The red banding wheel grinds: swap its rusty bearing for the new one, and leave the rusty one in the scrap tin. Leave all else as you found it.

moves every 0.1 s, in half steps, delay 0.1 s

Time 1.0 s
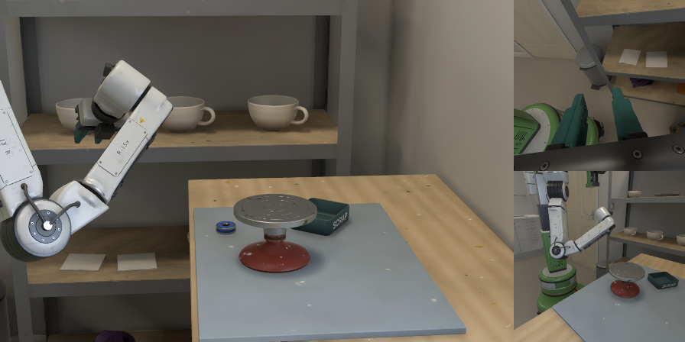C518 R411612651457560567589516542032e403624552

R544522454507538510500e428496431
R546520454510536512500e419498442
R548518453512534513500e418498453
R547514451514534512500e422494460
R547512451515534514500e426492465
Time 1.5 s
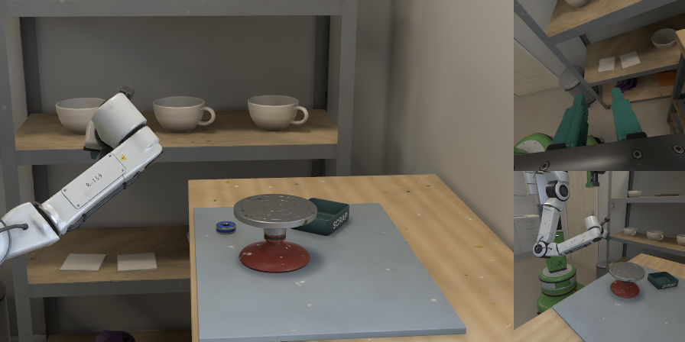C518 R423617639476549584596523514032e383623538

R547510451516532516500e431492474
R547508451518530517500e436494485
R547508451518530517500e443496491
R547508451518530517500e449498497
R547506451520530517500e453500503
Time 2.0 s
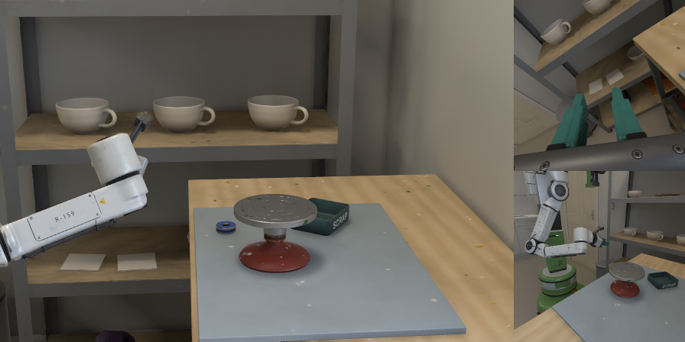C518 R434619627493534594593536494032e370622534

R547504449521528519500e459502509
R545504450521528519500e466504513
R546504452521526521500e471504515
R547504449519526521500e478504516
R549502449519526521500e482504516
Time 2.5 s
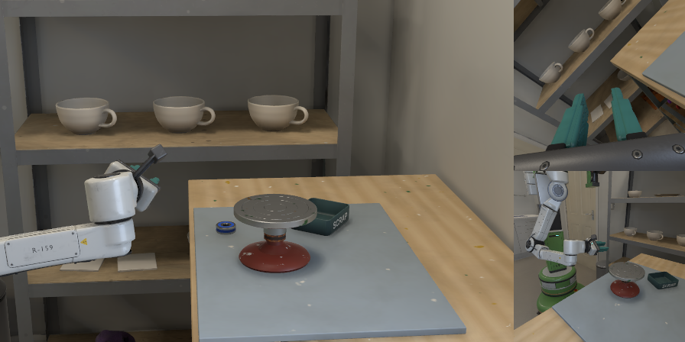C518 R447620612515516598580556479032e358623537

R547502449520526523500e486506515
R545502450520526523500e488508516
R546504447520526523500
R546502447520524523500
R546502447520524523500
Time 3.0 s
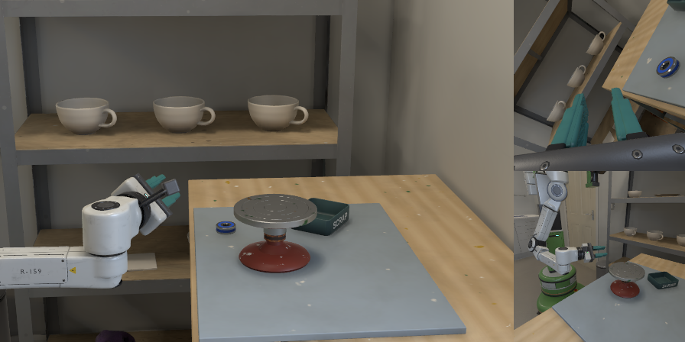C518 R459621599535503594561575475032e356624541

R546502447521524525500
R546504447521524525500e502506514
R544504448519524526500e505506515
R544502448519524526500
R544502448519522526500
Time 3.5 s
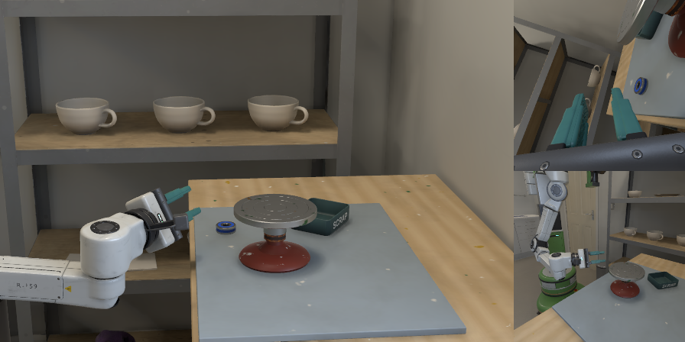C518 R471622585554497584537590479032e357625543

R546504447521522525500
R546504447521524525500
R544504448519524526500
R542504449519522526500
R541504449519520526500e511500494
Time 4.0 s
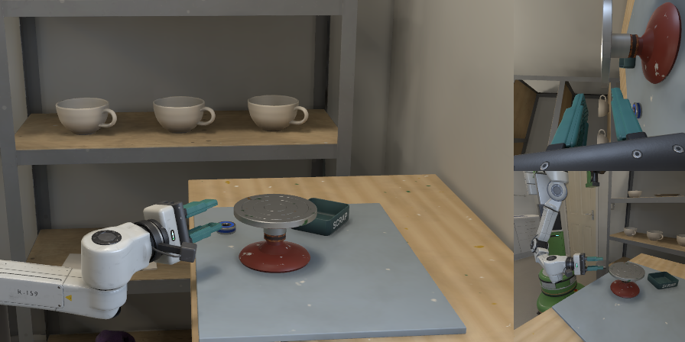C518 R481623572569497572515598490032e359625543

R535502457517518520500e511500496
R524502469511514513500e507498496
R514502483507508508500
R506500492
hold
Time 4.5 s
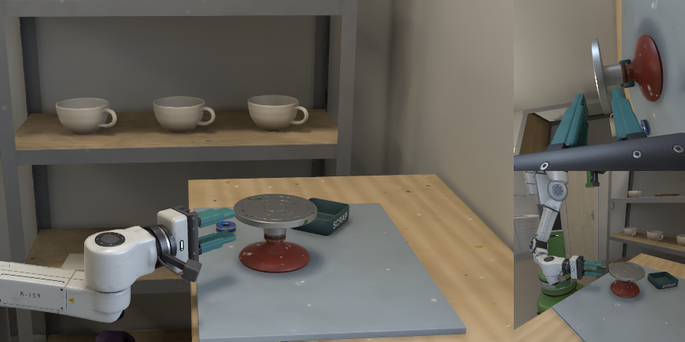C518 R488624564577500564500600500032e361625541

hold
R504502518
R513504534
R530504543
R543502543
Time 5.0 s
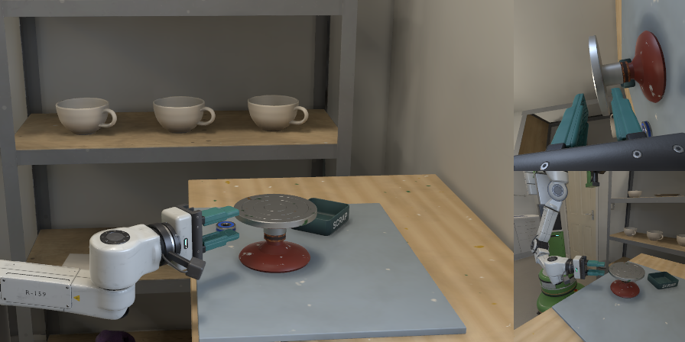C518 R491624570577500564500600500032e364626543

R546500540
R541498535
R532498528
R523500518
R511500509
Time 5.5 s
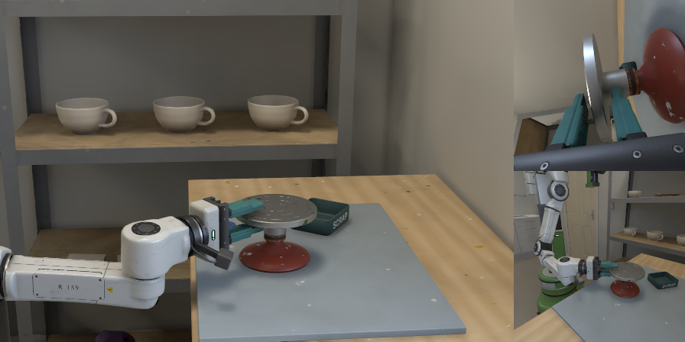C518 R500624578577500564500600500032e372627544

hold
hold
R500500500500500500468
hold
hold
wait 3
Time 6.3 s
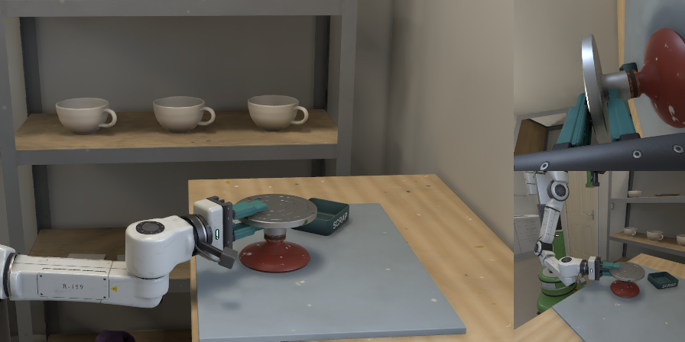C518 R501625578577500564500600500017e374627544

hold
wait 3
R498484501
R500466500
R498446501
R497438497501500497500e500490475
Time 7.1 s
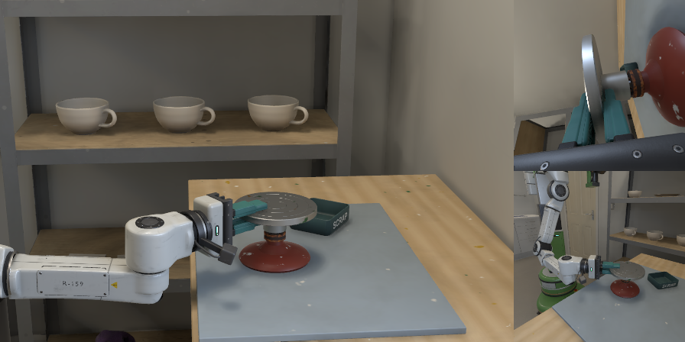C518 R502621578577501564499600499017e374625539

R479448475501504497500
R463464451501508497500
R446490429501512497500
R436510418501512497500
R432524412503512497500
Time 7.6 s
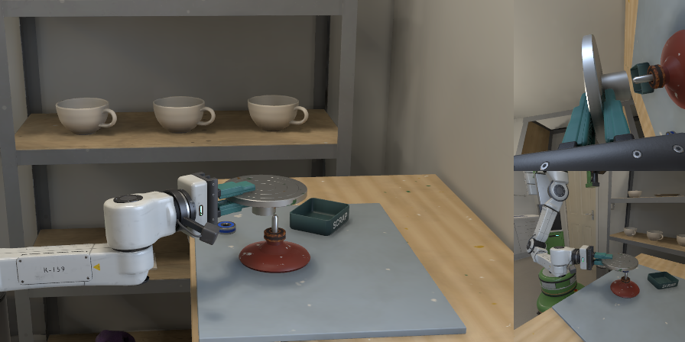C518 R493613567581502559499600499017e361623536

R435530416503512497500
R447542431501512497500
R460552448501508497500
R478564471501504497500e493516544
R492568488
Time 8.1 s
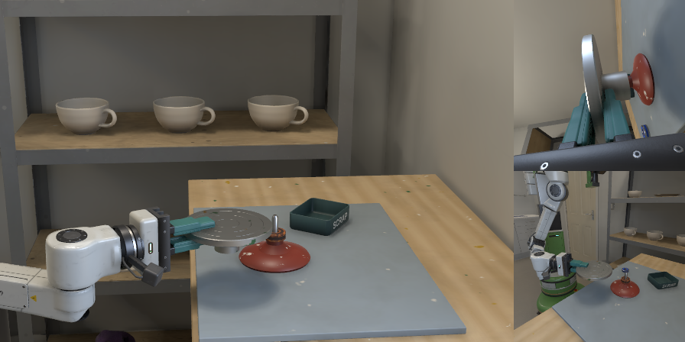C518 R479624549586501551499600499017e349624544

R499560498
R500546500
R501528502
R501516502501500497516
R500506500
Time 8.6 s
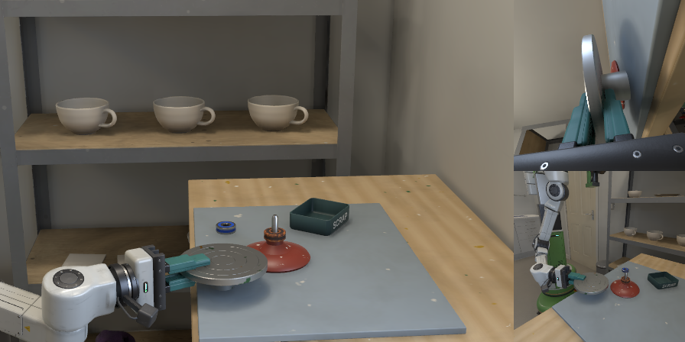C518 R479637549586501551499600499017e351627549

hold
hold
R500500500
hold
hold
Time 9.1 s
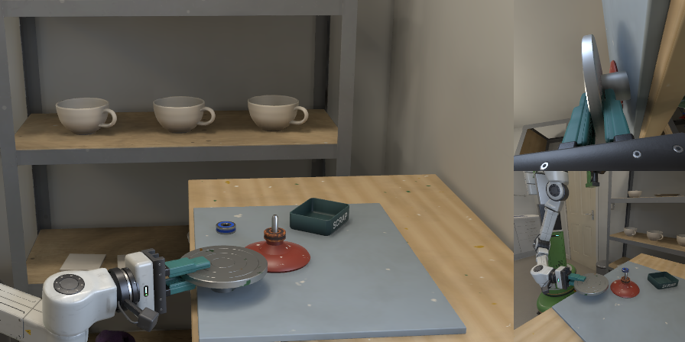C518 R478638549586500551500600500024e352627549

hold
hold
hold
R479500488
R454498475
R430494457498500501500
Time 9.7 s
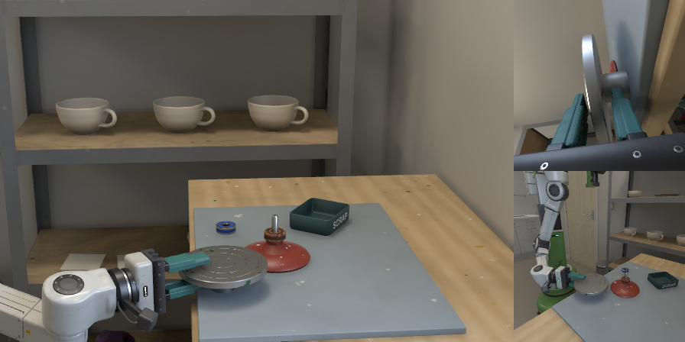C518 R476638547586500551500600500033e348626549

R423486455494498502500e442478489
R449466470482496504500
R485448492470492505500
R509440508464490505500
R515444514462490506524
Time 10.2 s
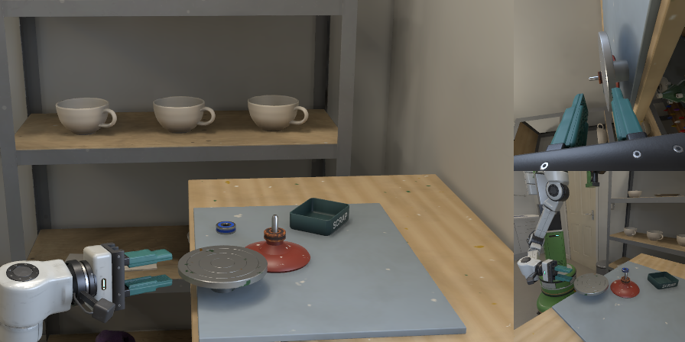C518 R464630540584511553497599484033e338618539

R521454521462490506500
R527464525462490506500
R533476531463490508500
R537486537463492508500e546446420
R542494541464492507500
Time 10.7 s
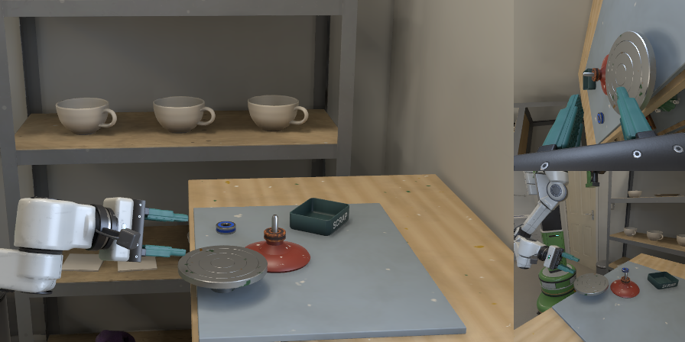C518 R471621547578535552494587451053e344604517

R546500546464490505500
R547502548462490506500
R546500546462492506500
R546500546463492508500
R546502544463490508500
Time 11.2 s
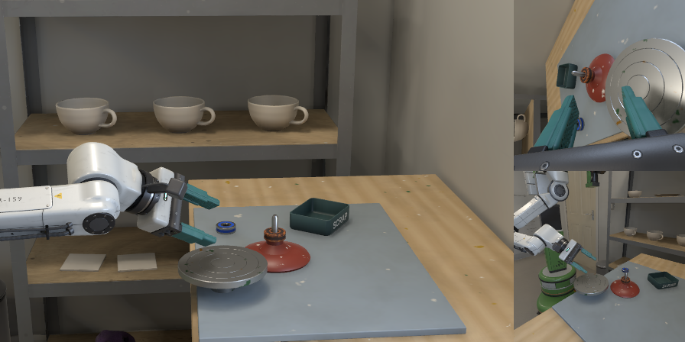C518 R483621559571555543495566425057e368588500

R547502544463490508500
R547500544462492506500
R547500544462492506500
R547500544463492508500
R547500542463492508500
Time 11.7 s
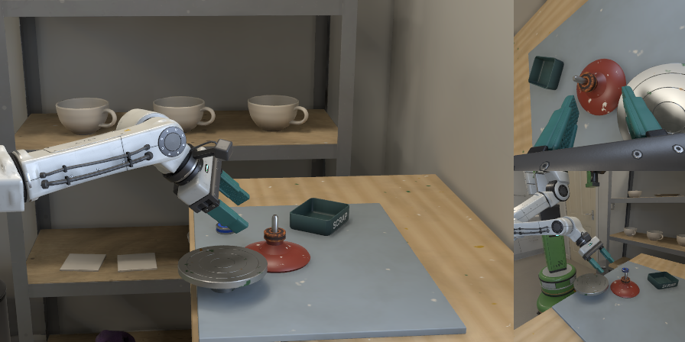C518 R496621570564572528499537407057e399580500

R546498544462490506500
R545498542464492505500
R542496539466492507500
R532498530474494504500
R521498521482496504500
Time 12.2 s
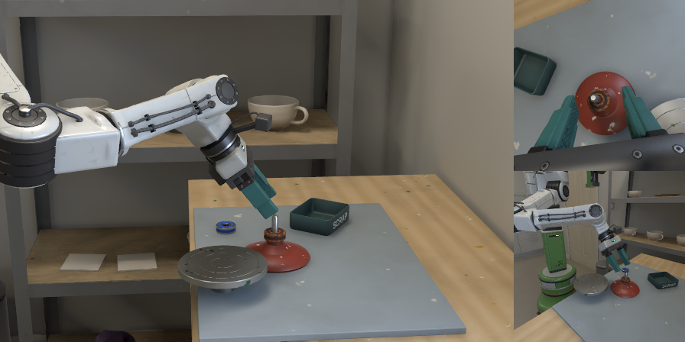C518 R506621580558581509504509400057e422572508

R509500510490498503500
R503498503
hold
hold
hold
R500520500
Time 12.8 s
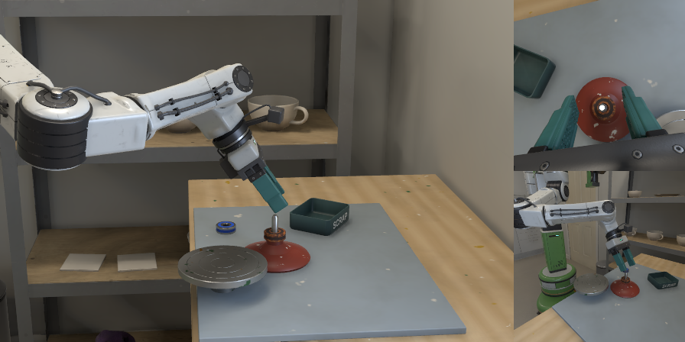C518 R509621583556582504506500400057e429569513

R501542502
R501554502
R499554503
R498544501
R500532500
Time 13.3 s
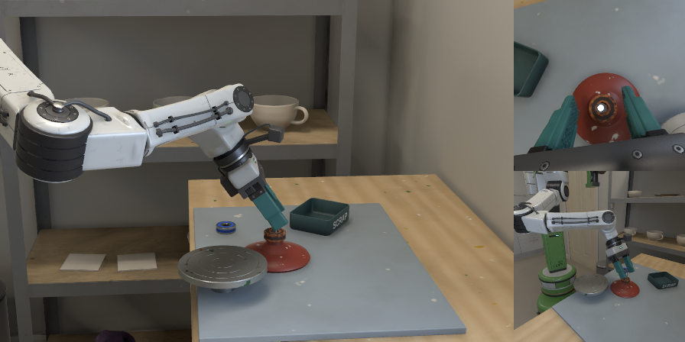C518 R509632583556582504506500400057e428575514

R499514498
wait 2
R500500500500500500460
R500500500500500500460
R501500502500500500460
hold
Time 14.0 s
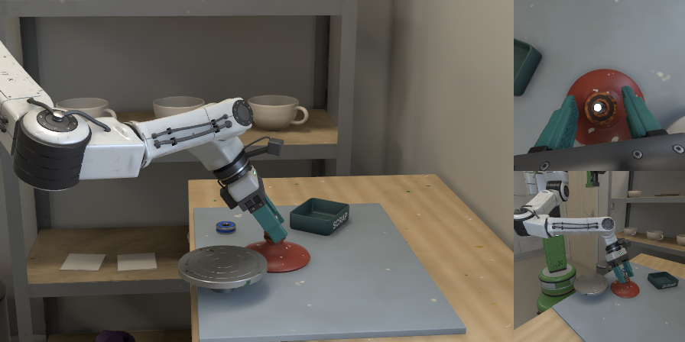C518 R509635583557582504506500400057e427576515

R500498500
R500498500500500500460
R500498500500500500460
hold
hold
hold
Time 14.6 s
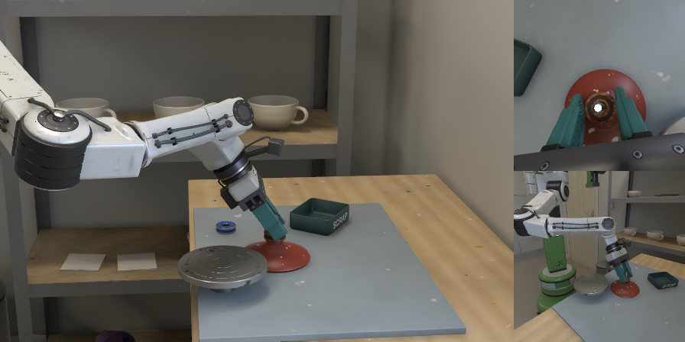C518 R510635583556582503506500400039e427576515

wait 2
R498478501
R498452501
R500430500
R501422504
R512436524499502498500
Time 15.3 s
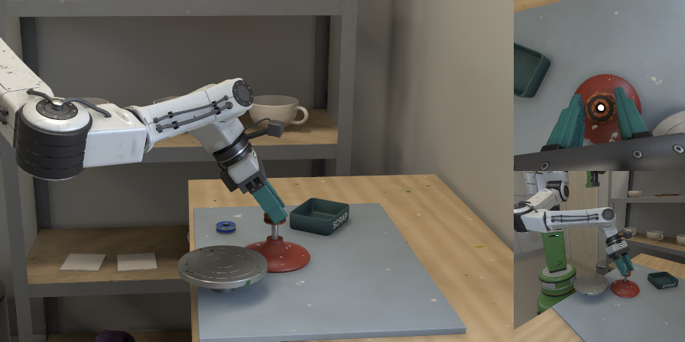C518 R510623583556582503506500400039e429570513

R526462548499504498500
R539496569500506500500
R546518578500506500500
R548530583500506500500
R546530586500508500500
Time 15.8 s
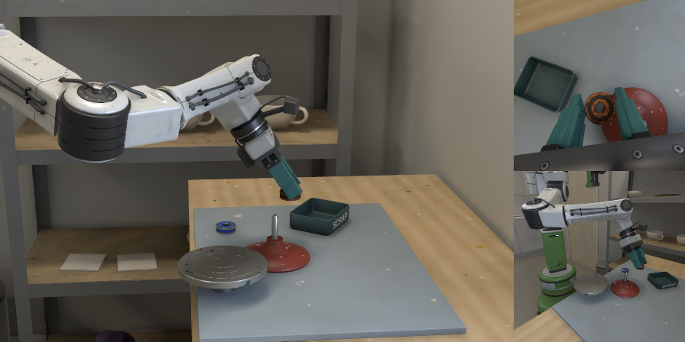C518 R519622600556583501501500400039e443570529

R546528586499508498500
R546528584499506498500
R544528578501506497500
R540526571502506499500
R530518555500506500500
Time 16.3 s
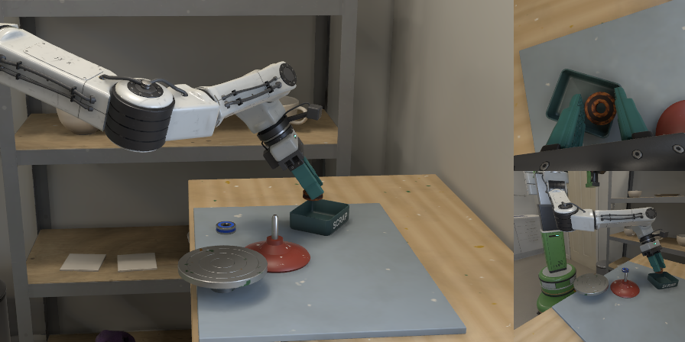C518 R531629621557582497495500400039e455573552

R522510537
R512504517
hold
hold
hold
R497510497
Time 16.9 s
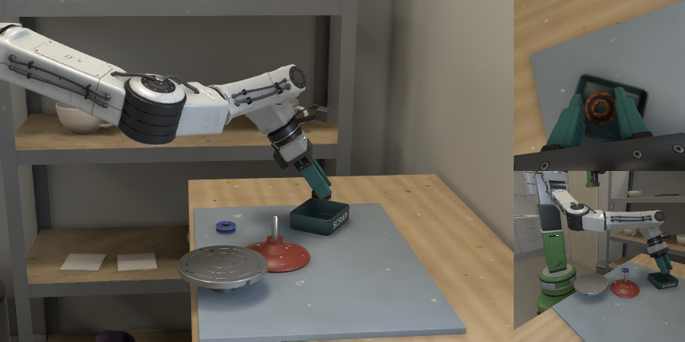C518 R534631626557582496494500400039e456573559

R494522495
R495538497
R497548499
R498548501
R499536498
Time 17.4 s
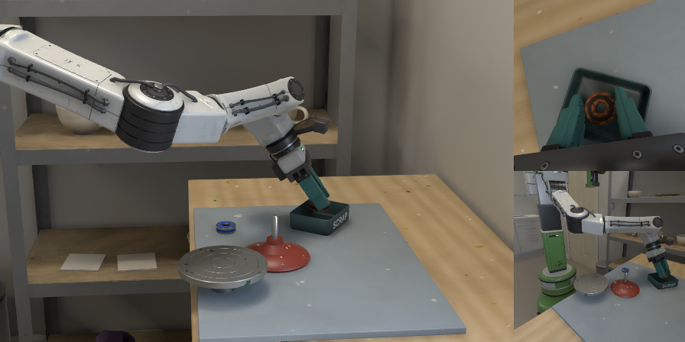C518 R533640626557582496494500400039e455577560

R498520501
R500512500500500500510
R500504500500500500508
hold
hold
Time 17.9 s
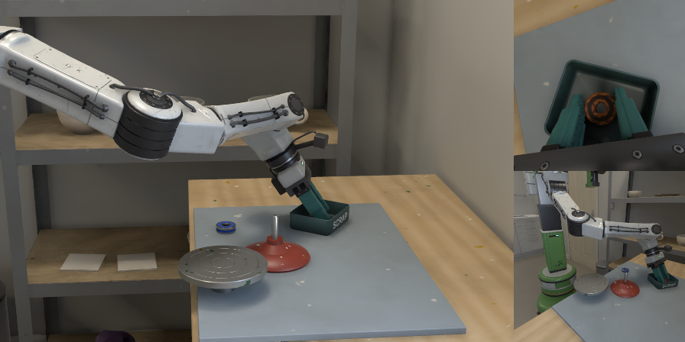C518 R533644626557582496494500400040e454579560

hold
hold
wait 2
R500478500
R498454501500500500509
R491430499
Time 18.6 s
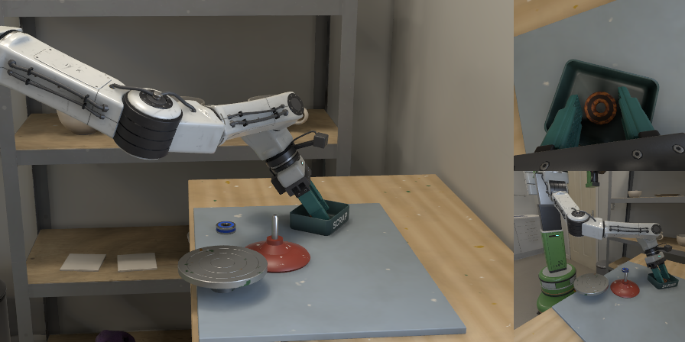C518 R533641626557582496494500400047e455577559

R477424495500496500500
R448446487500490500500
R417480482501484502500
R399500480501482502500e471504429
R397504480499482503500e467506431
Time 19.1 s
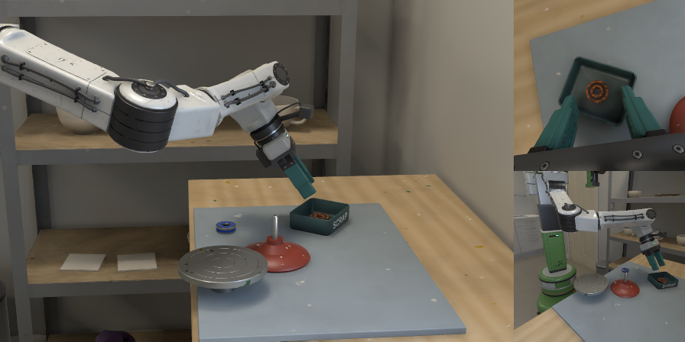C518 R520629623557582501502500400056e451574545

R397508480499482503500e465510436
R397508480499482503500
R402508481501482502500
R410506482501484502500
R433506486499488503500
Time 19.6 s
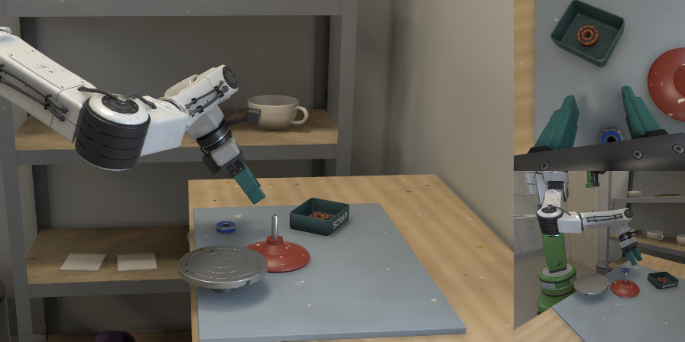C518 R495630618555583510518500402056e442576530

R453504492499490503500
R476502497
R491500499
hold
hold
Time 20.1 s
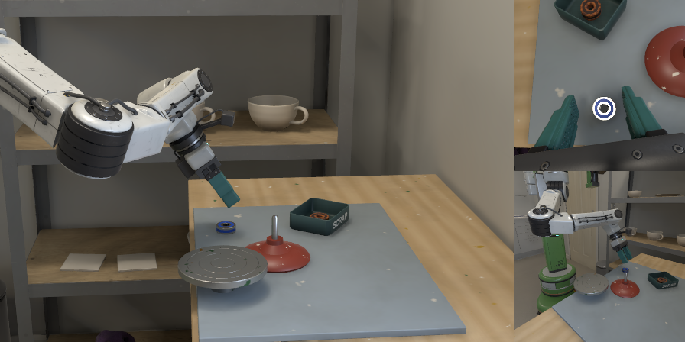C518 R486631616554583513523500403056e440576527

R500520500
R500540500
R497554499
R497554499
R498544501
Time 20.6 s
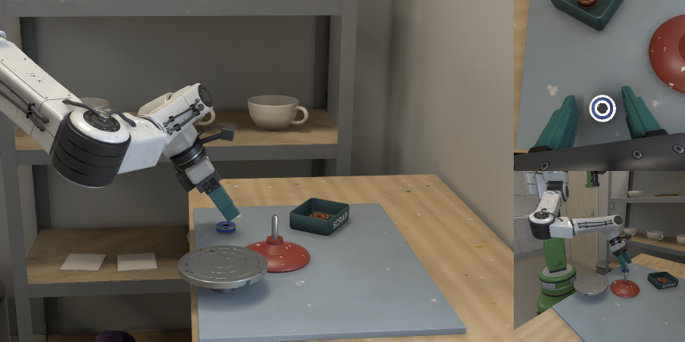C518 R486639616553584512523500403056e438580528

R500530500
R500514500
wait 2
R500500500500500500460
R500500500500500500460
R500500500500500500460
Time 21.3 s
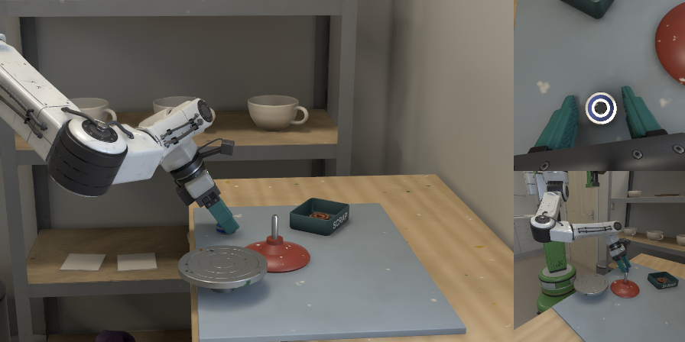C518 R486645616553584513523500403056e436583528

hold
R500498500500500500460
R500498500500500500460
hold
hold
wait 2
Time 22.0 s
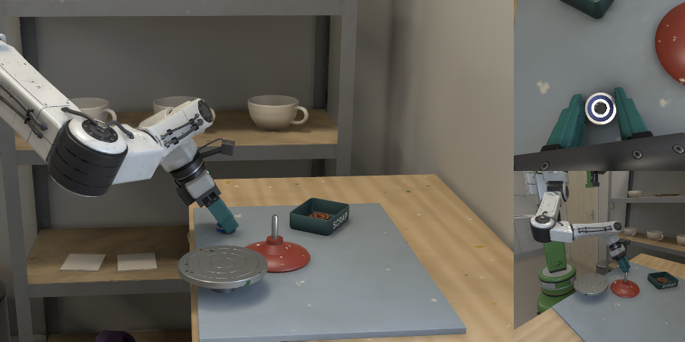C518 R486645616553584513523500403039e436583528

R500474500
R501448497500502500500
R506418492500504500500e516458491
R514404479500508500500e516446484
R530412457500510500500
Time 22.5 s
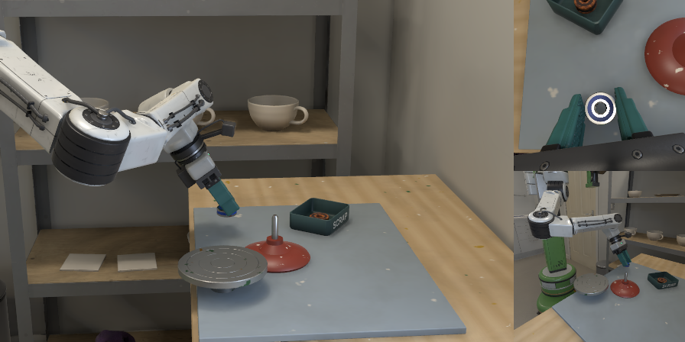C518 R487630614554584511520500402039e439576526

R548434432500510500500
R561462415500512500500
R565482408500512500500
R565496408500510500500
R561498414500510500500
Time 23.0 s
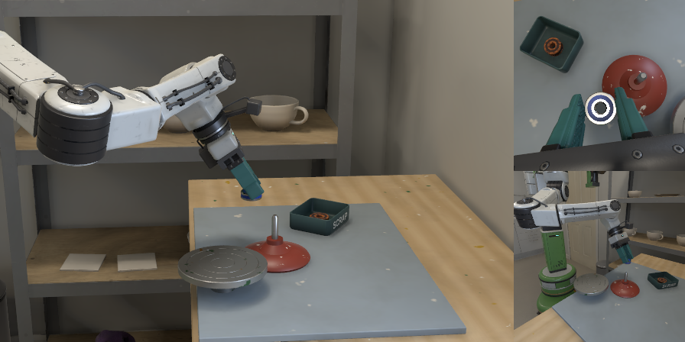C518 R502621593554584506511500401039e433568516

R546500435500508500500
R532500456499506498500
R514498479
R503498491
hold
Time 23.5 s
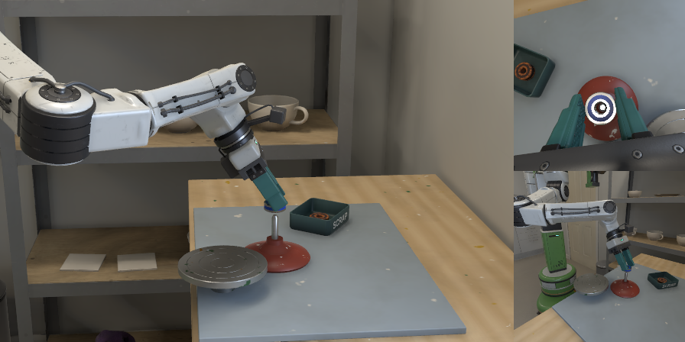C518 R509621583555584503506500400039e430567513

hold
hold
R501512502
R501526502
R499538503
R498542501
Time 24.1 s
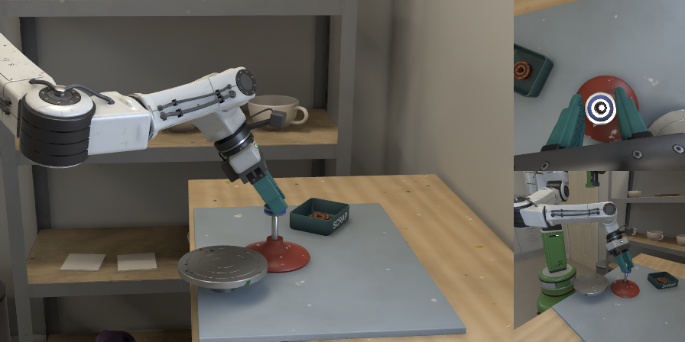C518 R509625583555584503506500400039e430569513

R498544501
R498542501
R498530501
R498518501500500500515
R498508501
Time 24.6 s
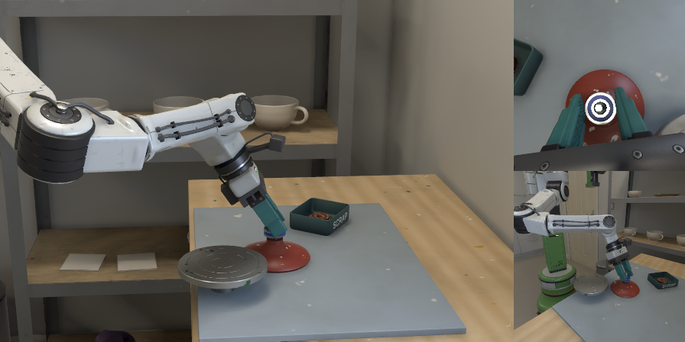C518 R509634583555583503506500400039e428575515

hold
hold
hold
hold
hold
